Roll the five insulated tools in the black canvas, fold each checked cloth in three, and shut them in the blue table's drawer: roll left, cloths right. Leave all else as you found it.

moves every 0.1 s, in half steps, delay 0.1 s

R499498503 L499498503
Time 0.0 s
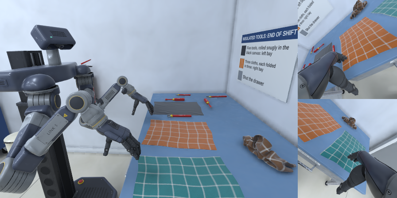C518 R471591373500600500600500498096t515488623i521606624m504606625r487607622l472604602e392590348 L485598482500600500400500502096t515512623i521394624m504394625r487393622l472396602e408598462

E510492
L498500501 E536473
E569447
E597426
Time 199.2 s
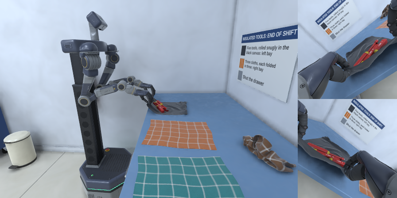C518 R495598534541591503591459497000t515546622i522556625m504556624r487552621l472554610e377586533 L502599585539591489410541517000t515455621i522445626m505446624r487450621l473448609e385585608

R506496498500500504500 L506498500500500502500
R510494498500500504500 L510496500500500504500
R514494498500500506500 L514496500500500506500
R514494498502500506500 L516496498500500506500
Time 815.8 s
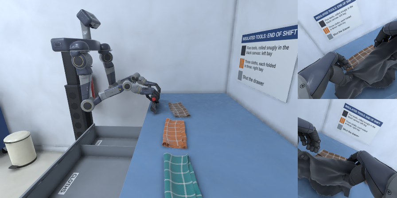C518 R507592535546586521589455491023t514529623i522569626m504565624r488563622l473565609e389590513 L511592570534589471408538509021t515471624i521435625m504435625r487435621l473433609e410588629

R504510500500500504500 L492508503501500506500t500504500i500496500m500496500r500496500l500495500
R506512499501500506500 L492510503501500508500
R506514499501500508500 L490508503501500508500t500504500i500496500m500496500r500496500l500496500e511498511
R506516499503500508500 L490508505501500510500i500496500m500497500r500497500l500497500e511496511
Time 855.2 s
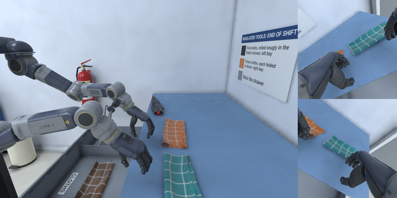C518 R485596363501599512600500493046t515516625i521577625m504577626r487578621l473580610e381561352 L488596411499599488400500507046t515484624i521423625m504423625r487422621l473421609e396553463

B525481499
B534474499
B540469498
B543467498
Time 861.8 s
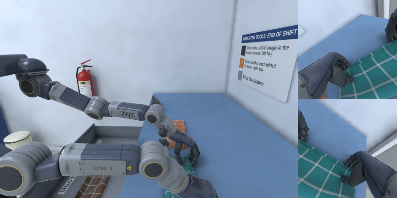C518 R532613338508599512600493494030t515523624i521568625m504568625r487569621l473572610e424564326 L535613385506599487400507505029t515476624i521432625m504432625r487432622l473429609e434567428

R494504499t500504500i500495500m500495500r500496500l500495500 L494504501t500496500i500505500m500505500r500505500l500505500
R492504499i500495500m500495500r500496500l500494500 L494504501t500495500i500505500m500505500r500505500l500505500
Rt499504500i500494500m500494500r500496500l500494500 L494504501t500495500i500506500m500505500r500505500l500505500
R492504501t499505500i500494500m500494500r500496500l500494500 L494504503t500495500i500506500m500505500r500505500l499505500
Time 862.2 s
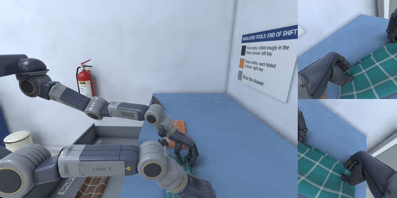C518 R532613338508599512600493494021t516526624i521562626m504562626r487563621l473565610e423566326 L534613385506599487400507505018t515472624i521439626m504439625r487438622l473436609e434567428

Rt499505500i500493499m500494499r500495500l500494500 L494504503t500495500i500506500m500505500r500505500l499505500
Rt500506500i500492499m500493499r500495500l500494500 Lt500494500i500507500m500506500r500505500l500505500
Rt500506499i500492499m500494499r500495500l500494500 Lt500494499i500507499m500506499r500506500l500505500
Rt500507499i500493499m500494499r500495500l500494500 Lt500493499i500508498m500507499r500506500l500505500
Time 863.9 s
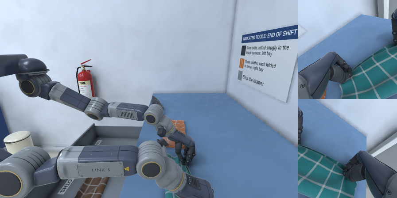C518 R531613338508599512600493494000t515537625i521548625m503547625r487547622l473549609e423567325 L534613385507599487400507505000t515464625i521451625m504450626r487453622l472451609e433568429

R486470501 L488470503
R480460502 L484458502500502500500
R476454502 L478454502
R472454503500502500500 L474454505
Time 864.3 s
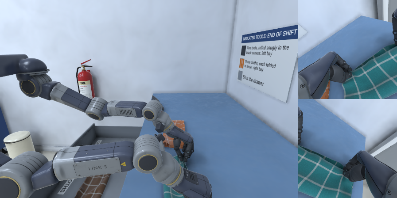C518 R529608338508599511600493494000t515537625i521548625m503547625r487547622l473549609e421571325 L532608386506599487400507506000t515464625i521451625m504450626r487453622l472451609e433569432

R470454503 L470456505e498502522
R464458506 L466458505500502500500e496502524
R463460508 L462462506
R461464508 L461464508
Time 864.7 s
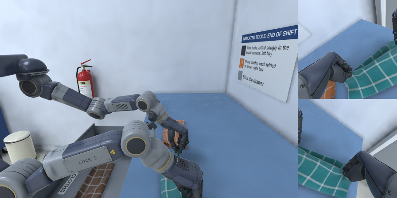C518 R523598339508599511599492493000t515537625i521548625m503547625r487547622l473549609e419575324 L526598387506599487400507506000t515464625i521451625m504450625r487453622l472451609e432570437

R459466508500502502500 L461466508
R457470510 L461468508500502500500
R457472512500502500500 L461470512500504500500
R457472512 L459474512500504502500
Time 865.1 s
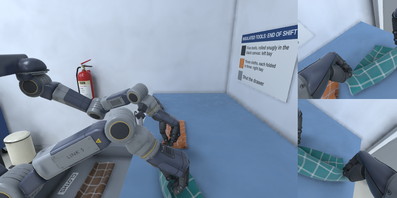C518 R514591341508599511599493492000t515537625i521548625m503547625r487547622l473549609e416579324 L517591389507599487401508507000t515463625i521451625m504450625r487453622l472451609e430573442

R455474515500502500500 L459474512
R457478514 L461478514500502500500
R461482512500502502500 L465482514
R469486509 L473488509500502502500
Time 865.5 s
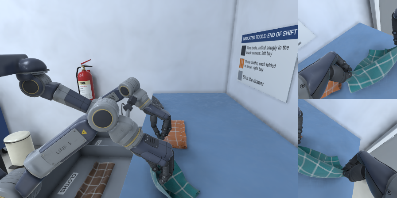C518 R505585344509599511599492491000t515537625i521548625m503547625r487547622l473549609e413583324 L509585392506599487401508509000t515463625i521451625m504450625r487453622l472451609e428576446

R477492508 L481490506
R486496505 L488494503
R494498501
hold
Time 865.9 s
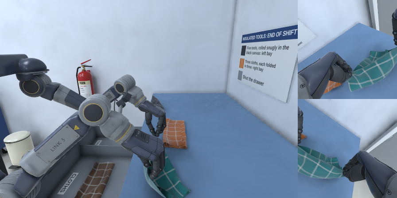C518 R500584346508599511599493490000t515537625i521548625m503547625r487547622l473549609e412585325 L505583393506599487401507510000t515463625i521451625m504450625r487453622l472451609e426577447

hold
hold
hold
hold
L498498498
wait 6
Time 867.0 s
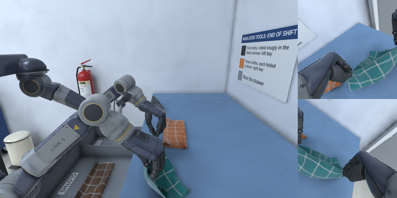C518 R500583345508599511599493490000t515537625i521548625m503547625r487547622l473549609e412584325 L505583393505599487401507510000t515463625i521451625m504450625r487453622l472451609e427577447

hold
Li499509497
hold
Lt501484495
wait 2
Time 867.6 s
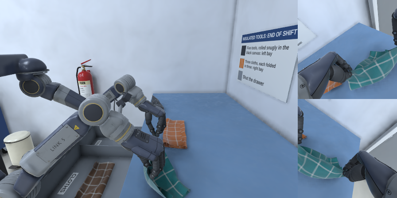C518 R500583345508599511599493490000t515537625i521548625m503547625r487547622l473549609e412584325 L505583393505599487401507510000t515463625i522450626m504450626r487453622l472451609e427577447

hold
hold
hold
hold
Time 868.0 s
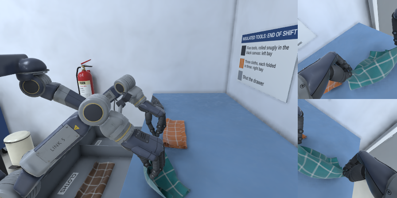C518 R500583345508599511599493490000t515537625i521548625m503547625r487547622l473549609e412584325 L505583393505599487401507510000t515462625i522450626m504450626r487453622l472451609e427577447

hold
hold
hold
hold
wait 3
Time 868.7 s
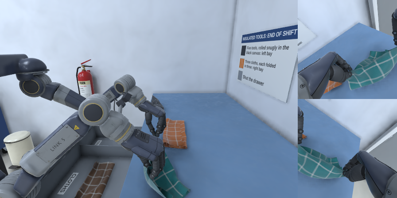C518 R500583345508599511599493490000t515537625i521548625m503547625r487547622l473549609e412584325 L505583393505599487401507510000t515462625i522450626m504450626r487453622l472451609e427577447

hold
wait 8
R498498504 L498498504e503496508
R501498510 L501498510
R504500518 L504500518
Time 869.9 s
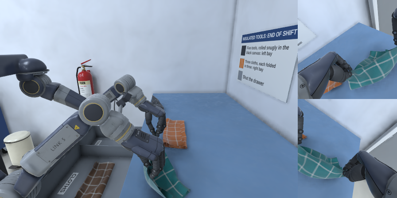C518 R500583346508599511599493490000t515537625i521548625m503547625r487547622l473549609e412585325 L505583394505599487401507510000t515462625i522450626m504450626r487453622l472451609e427576448

R508502523 L506502523
R511504529 L509504529
R513506531 L509506531500498500500
R513508531500498500500 L511508529
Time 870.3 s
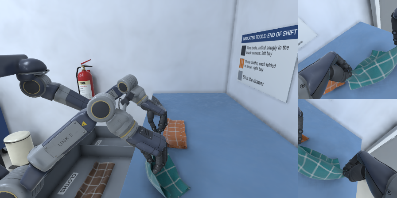C518 R502584352508599511599493490000t515537625i521548625m503547625r487547622l473549609e413583327 L507584399505599487401507510000t515462625i522450626m504450626r487453622l472451609e426577450

R515508527 L513508527500498498500
R515510525500498498500 L513510525
R516512522500498498500 L512512523500498500500
R518514520 L514514523500498500500
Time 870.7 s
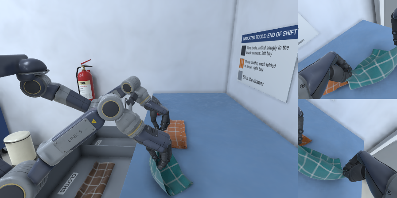C518 R506587358508599511599493492000t515537625i521548625m503547625r487547622l473549609e415581330 L510587405506599487401507508000t515462625i522450626m504450626r487453622l472451609e425578452

R520516520502498500500 L516516520
R520520520502496500500 L516520518500496500500
R520520516 L516520518
R517520512500498498500 L516520514m500505498
